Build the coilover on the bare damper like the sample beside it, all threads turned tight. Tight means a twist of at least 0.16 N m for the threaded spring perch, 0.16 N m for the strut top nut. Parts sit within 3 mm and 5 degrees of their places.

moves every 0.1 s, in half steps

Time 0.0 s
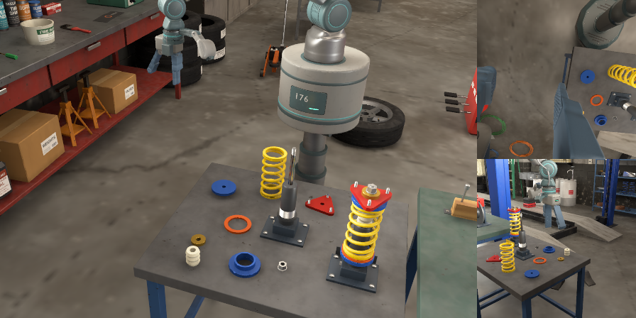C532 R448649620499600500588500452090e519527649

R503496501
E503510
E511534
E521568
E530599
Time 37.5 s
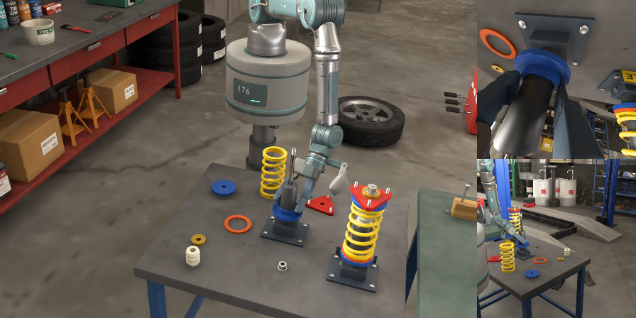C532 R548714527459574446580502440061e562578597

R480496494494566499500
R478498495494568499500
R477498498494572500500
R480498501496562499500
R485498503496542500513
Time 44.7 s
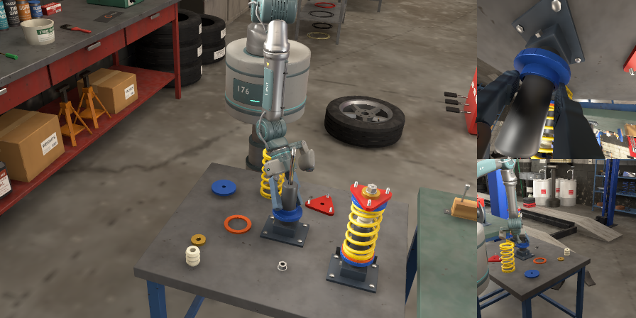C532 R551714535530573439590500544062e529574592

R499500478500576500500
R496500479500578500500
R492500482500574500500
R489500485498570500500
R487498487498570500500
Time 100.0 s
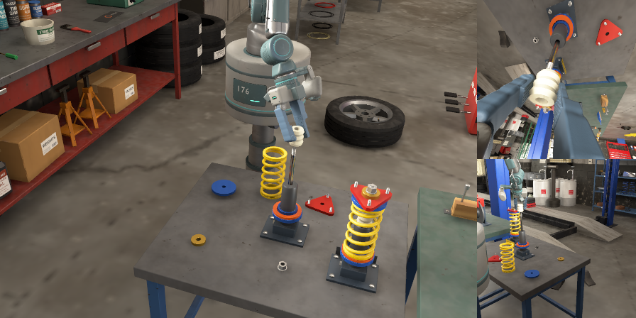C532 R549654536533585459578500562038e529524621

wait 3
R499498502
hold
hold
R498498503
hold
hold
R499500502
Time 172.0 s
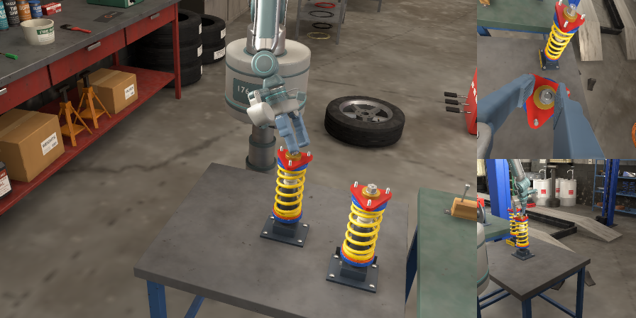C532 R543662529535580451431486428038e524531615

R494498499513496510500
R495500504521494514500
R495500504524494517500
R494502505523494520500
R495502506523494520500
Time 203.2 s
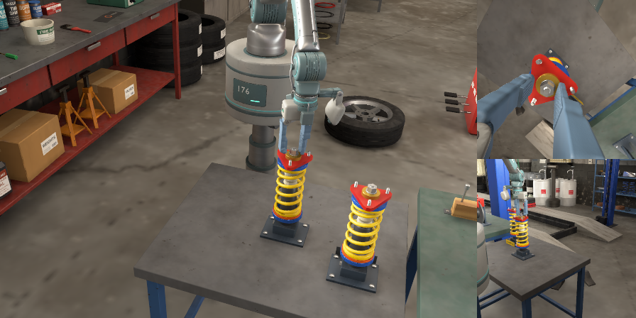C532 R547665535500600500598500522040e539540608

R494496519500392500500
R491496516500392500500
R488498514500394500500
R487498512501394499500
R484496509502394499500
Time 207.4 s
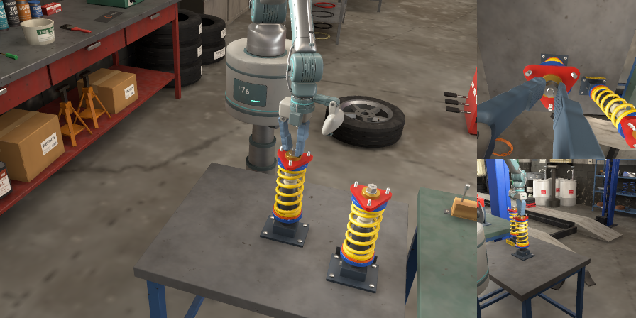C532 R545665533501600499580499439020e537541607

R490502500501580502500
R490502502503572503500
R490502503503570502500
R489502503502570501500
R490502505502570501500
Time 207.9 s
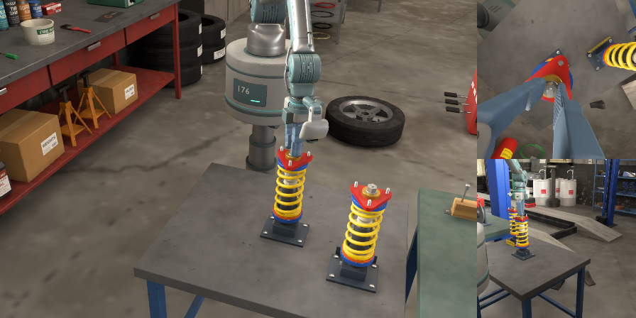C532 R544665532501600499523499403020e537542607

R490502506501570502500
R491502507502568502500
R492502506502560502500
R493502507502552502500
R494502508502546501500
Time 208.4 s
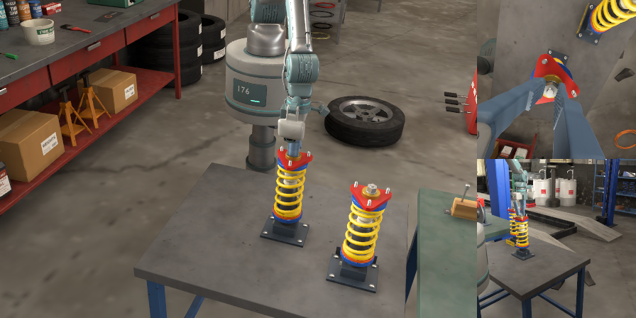C532 R542666532500600499467500406020e536542607

R494502506502544499500
R494502507500542500500
R495502507501540502500
R495502508503532501500
R497502507503524500500
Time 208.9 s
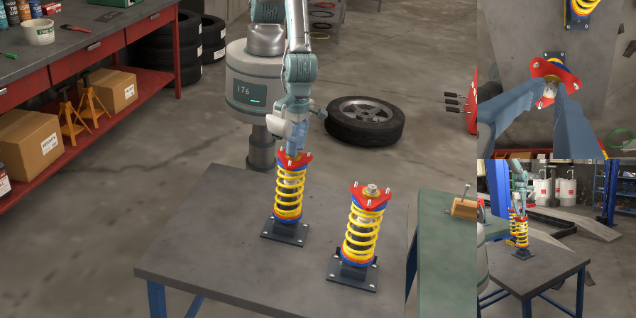C532 R541666532500600499438500421021e536541607

R498502507501518502500
R496502508500518500500
R495502507502518499500
R497502506503518500500
R497502506503520500500
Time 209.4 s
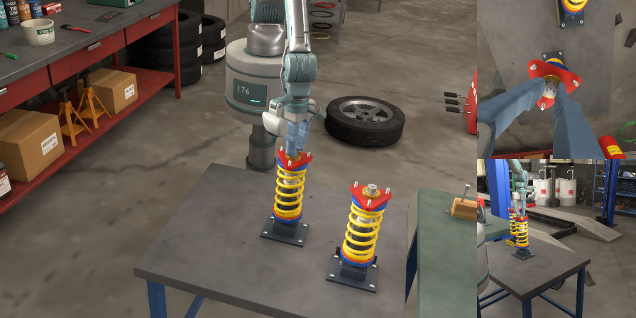C532 R541666532500600499429500430021e536541607

R499502507501522501500
R497502506500516500500
hold
R498502506
R498502506503506500500
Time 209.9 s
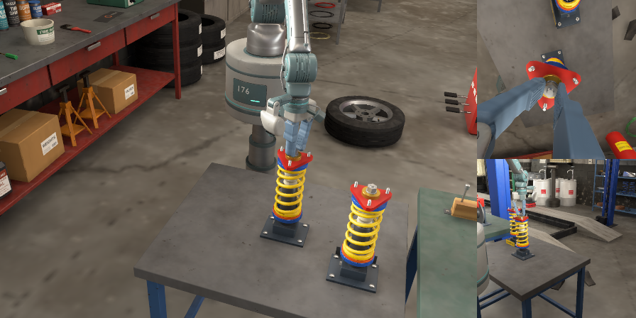C532 R541666533500600499424499435021e536541607

hold
hold
R500496503500500500500
hold
hold
hold
R500496503500500500500
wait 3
R500496503500500500519
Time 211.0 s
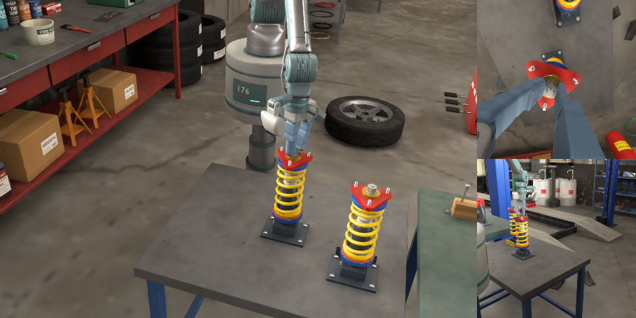C532 R541666533500600499424499435021e536541607

hold
hold
hold
hold
R499498504500504500500
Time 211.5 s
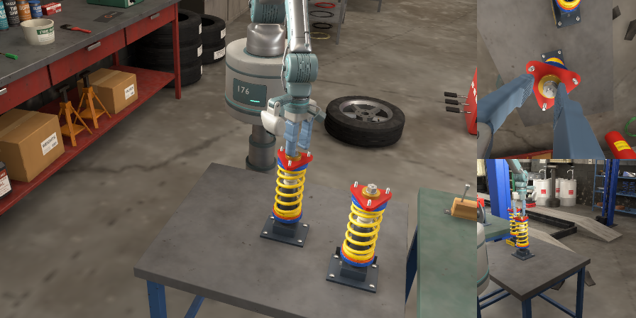C532 R541665532499600499424499435040e536541607

R496500505501506498500
R495496503501506498500
R493486502
R494468501
R498456503
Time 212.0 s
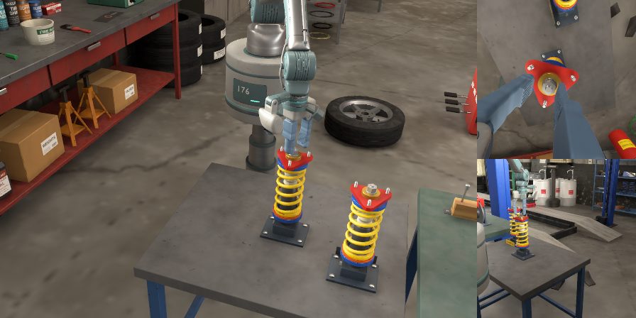C532 R540663532500600500422500438040e535540608

R499452514
R499454530
R499458550
R499464566
R499470576
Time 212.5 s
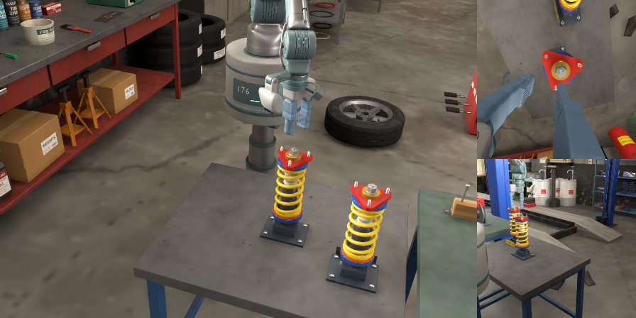C532 R540652542500600500422500438040e535528617

R499474576
R500478561
R499484543
R499492524
hold
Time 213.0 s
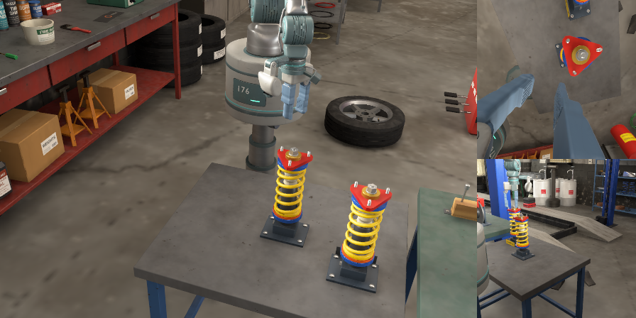C532 R540647555500600500422500438040e535520627

hold
hold
hold
hold
hold
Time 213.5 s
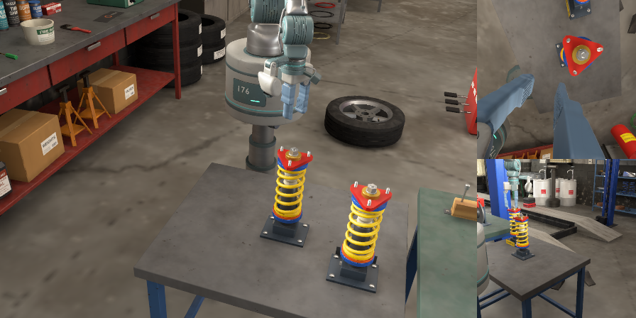C532 R540647555500600500422500438040e535520627

hold
hold
hold
hold
hold
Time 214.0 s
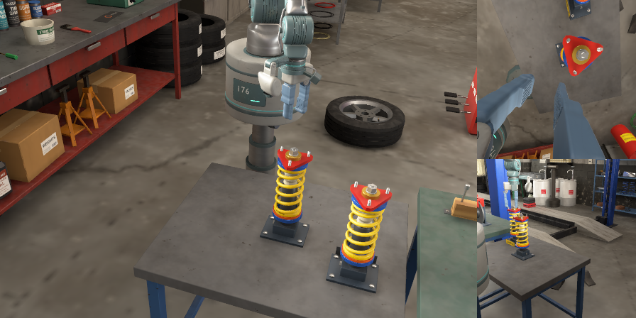C532 R540647555500600500422500438040e535520627

done
